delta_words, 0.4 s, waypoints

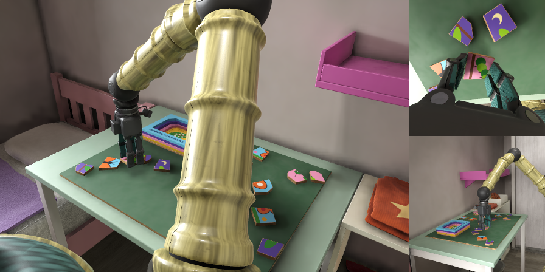R -215 547 848, 0 100 -1, 52 0 -85, 50. Camera 619, 1 49 87, 100 -2 0

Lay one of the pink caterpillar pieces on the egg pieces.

R right 36 up 18 away 78 tipnear 2 ccw 38 tipleft 4 close 3
